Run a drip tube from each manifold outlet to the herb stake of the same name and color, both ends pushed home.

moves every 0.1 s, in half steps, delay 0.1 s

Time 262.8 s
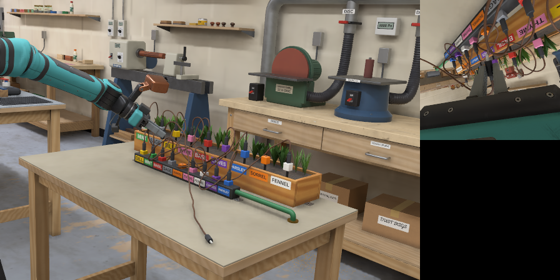C513 R468592652582553519483492598013

R560574517494482468500
R566566519496488478500
R562548519
R552530515
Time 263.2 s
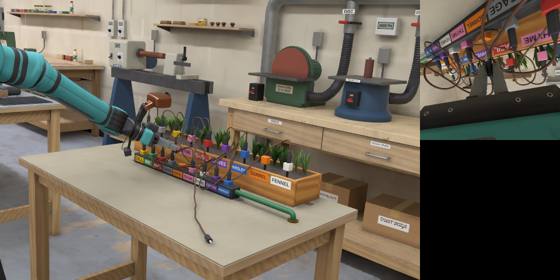C513 R479604655589539525473499596013

R532514508
hold
hold
hold
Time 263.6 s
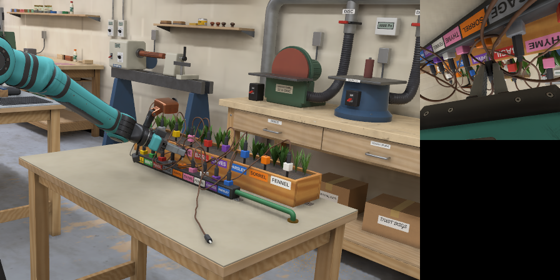C513 R484607657589538526472500596013

hold
hold
hold
hold
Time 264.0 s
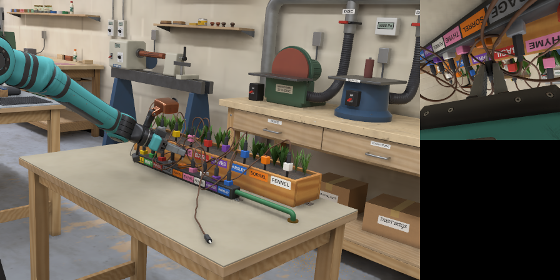C513 R484607656589538526472500596013

hold
hold
hold
hold
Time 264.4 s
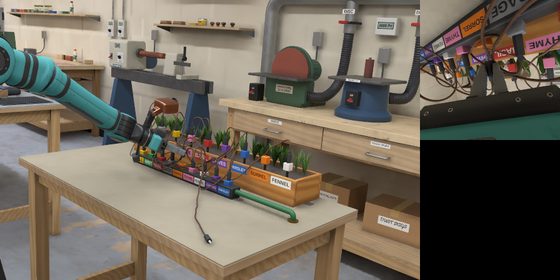C513 R484607656589538526472500596013

hold
hold
hold
R504500492498500500500
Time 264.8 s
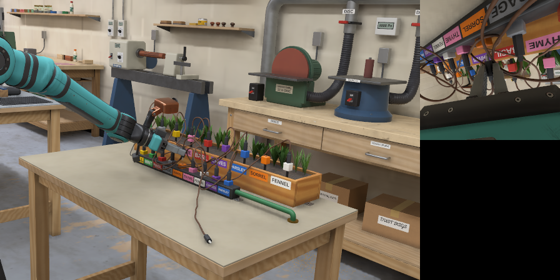C513 R484607656589538526472500596013

R506502486
R506508484
R504510486
R502512492
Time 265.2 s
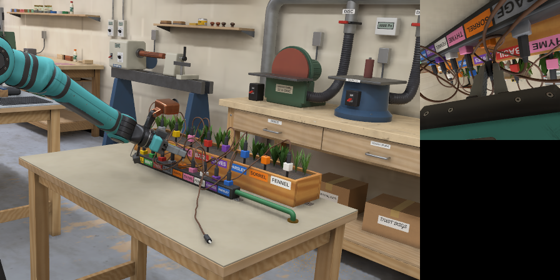C513 R485608655589538526472500596013

R502512496
R498508502
R498504506
R496500510
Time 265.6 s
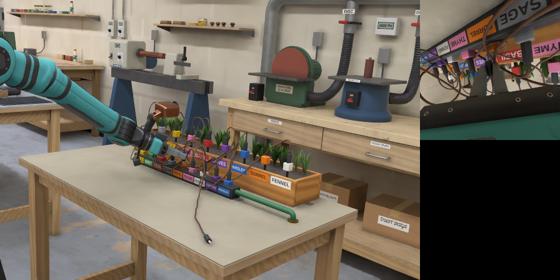C513 R485610655589538526472500596013

R496498512
hold
R498498504500498500500
hold
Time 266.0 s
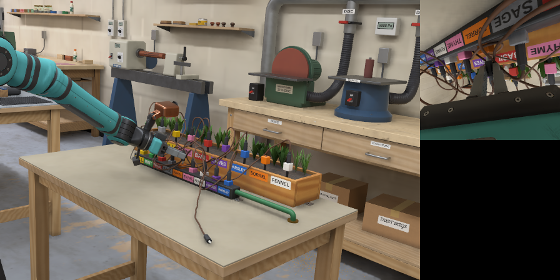C513 R484610656589538525472501596013

hold
hold
R496496502
R494496504502502500500
R490498508
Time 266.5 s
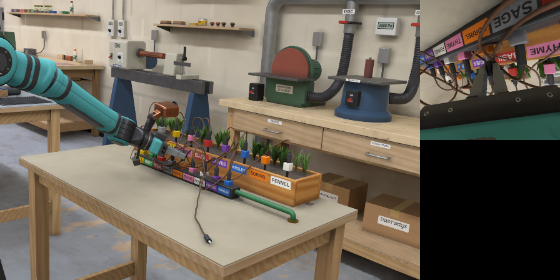C513 R484610657589538526471500596013

R488498510
R486498512
R486498512
R488500510
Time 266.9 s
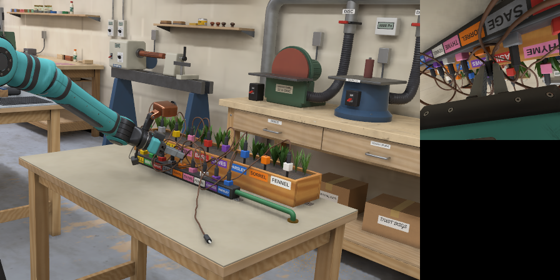C513 R483610658589538526472500596013

R494500504
R498498500
R502494496
R506494492
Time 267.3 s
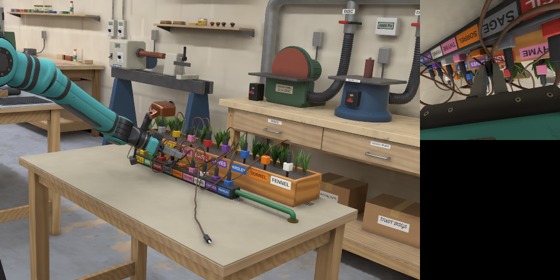C513 R481611659589538526472500596013

R512496488
R514498484
R516498482
hold
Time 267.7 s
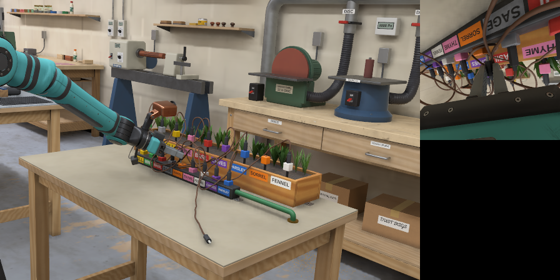C513 R483610658589538526472500596013

hold
hold
hold
R504498496
R504498494498502502500
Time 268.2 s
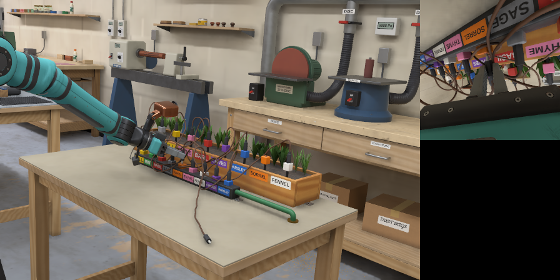C513 R484610657589538526472500596013

hold
R504500494
R504506496
R504514496
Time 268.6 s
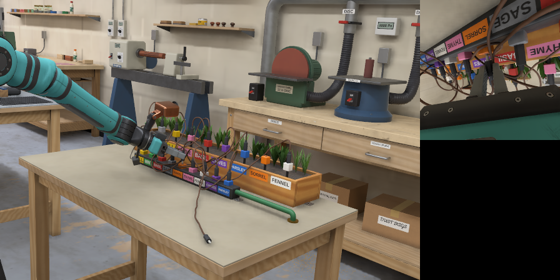C513 R484610656589539526472500596013

R502520498
R502524496
R502528496
R502530496
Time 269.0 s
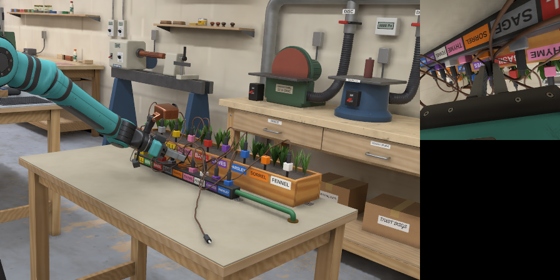C513 R484612656589538526472500596013

R504530496
R504526496
R504512496
R504502496
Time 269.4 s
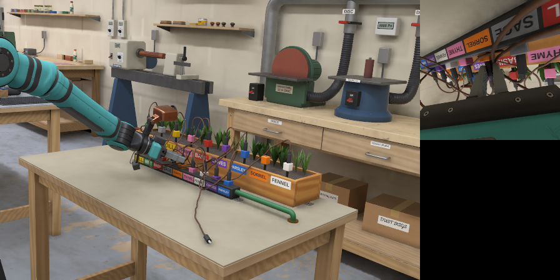C513 R484613656589536526472500596013

R504498496
R504494496
hold
hold
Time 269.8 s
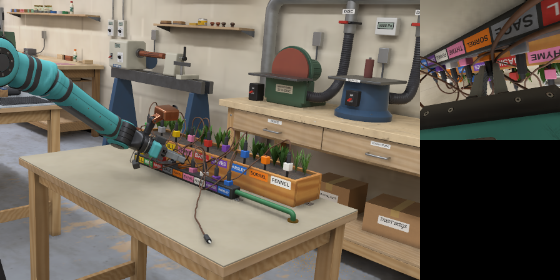C513 R484613656589539526472500596013

hold
R500496498500500500500
hold
hold
hold
R500498498
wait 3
R500498498500500500511
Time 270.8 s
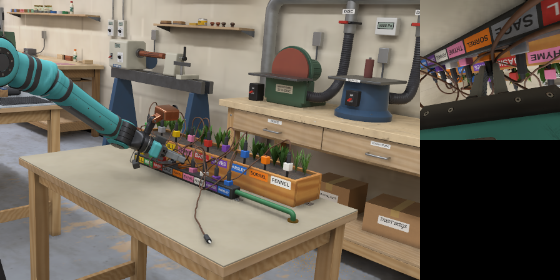C513 R484613657588539526472500596013

hold
R500498498
hold
R496496498
R480486492502502500500
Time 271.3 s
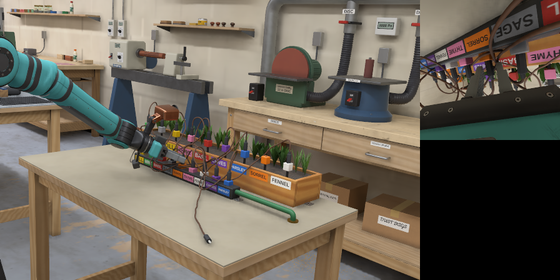C513 R484613656588539526472501596024

R460472484500500498500
R444448473496496500500
R440426463490490504500
R453408459482482508500
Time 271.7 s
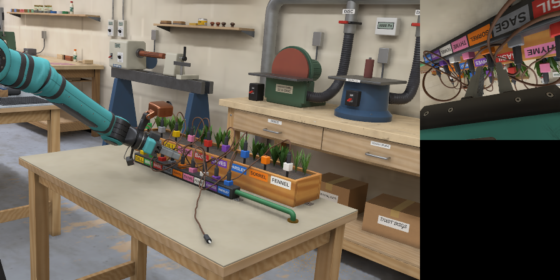C513 R478609654588539526471502596024

R475404456474476512504
R497410450468472512500
R511422444466470514500
R519438432464470514500
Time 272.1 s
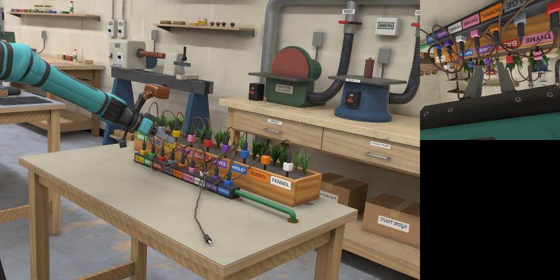C513 R474594647582549531458513590028

R523450424464468514500
R525462418466468514500
R525472414466468514500
R527480412466468514500
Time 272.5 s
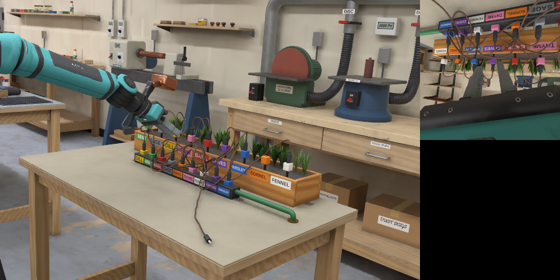C513 R478586634571562533442526577028

R527486412464468514500
R527490410464468514500
R527492410464470514500
R527494410464470514500
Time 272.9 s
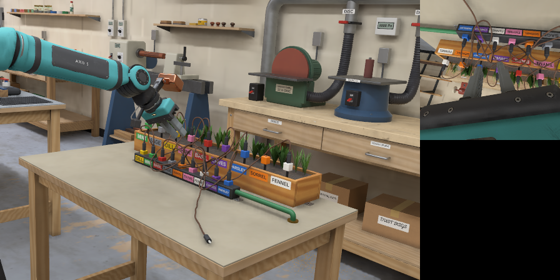C513 R483584620560574531427534559028

R527498410464470514500
R527498410464468514500
R527498410464468514500
R527498410464470514500
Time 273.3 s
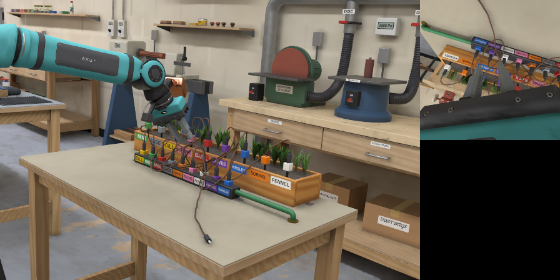C513 R487584605548584525415538538028

R527498410464470514500
R527498410464470514500
R527498410464470514500
R527498410464470514500
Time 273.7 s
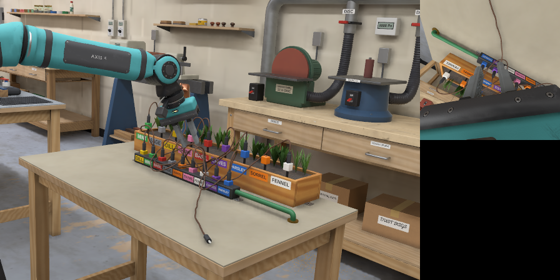C513 R492584590538591515408536514028

R527498410464470514500
R527498410464470512500
R527498410464470512500
R527500410464470514500
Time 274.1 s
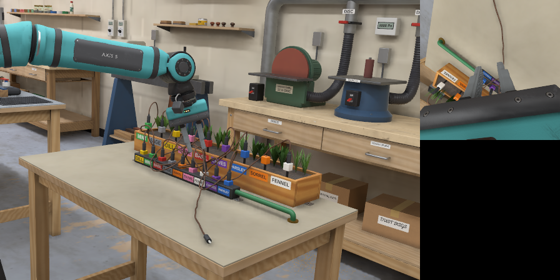C513 R497584575529596502405529491028

R527500410464470514500
R527502410464472514500
R527500408462472512500
R527504406462470512500
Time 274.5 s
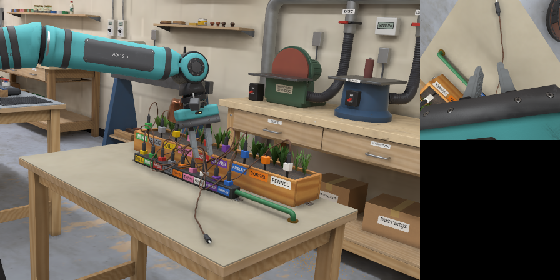C513 R502585560522597487406517470028

R529512404464472512500
R531528400470476510500
R529544406478482508500
R519556430486490504500
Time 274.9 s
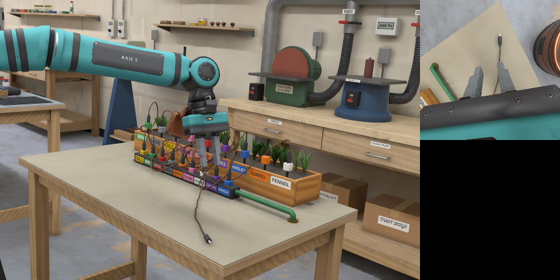C513 R507588544518594473412503453028

R510558460
R502540484
hold
hold
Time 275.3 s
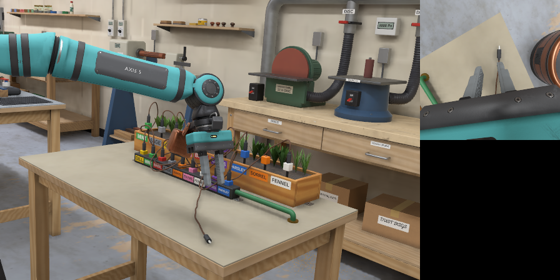C513 R509597537518593469413500450028

hold
R496500500
R494514492500504500500
R492530482500510500500
R490550472500518500500
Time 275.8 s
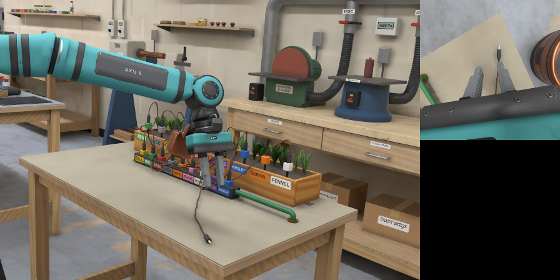C513 R509597537518593469413500451028

R488566466500526500500
R488582466500530500500
R488592470500528500500
R490594478500520500500
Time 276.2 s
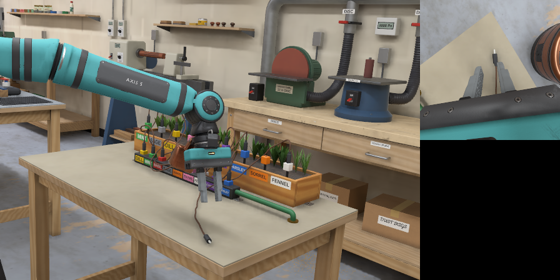C513 R508608532513593467407500462028

R492586486
R494574492
R496560496
R498544498
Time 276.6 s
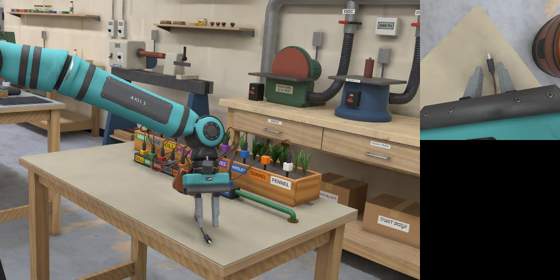C513 R506623529510593466404500471028

R498528498
R498514498
hold
hold
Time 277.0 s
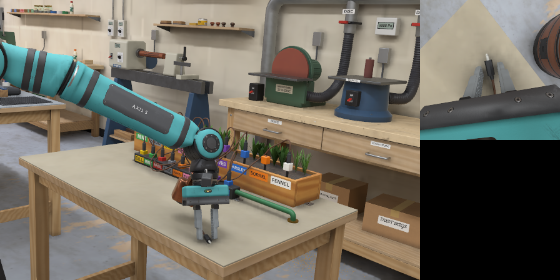C513 R507629529510593466404500471028

R498500500500500500472
hold
hold
hold
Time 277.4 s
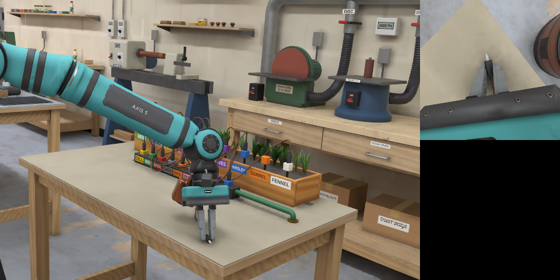C513 R507629529511593466404500471013

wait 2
R496478500
R496454500
R500418504506502500500
R504394512512504500500
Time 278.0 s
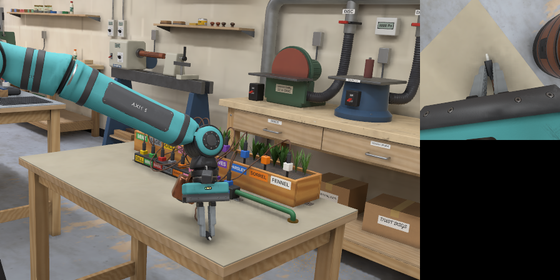C513 R506626529510593466404500471013

R510382528524508500500
R519382544536510500500
R527390560544514499500
R531398570548514499500
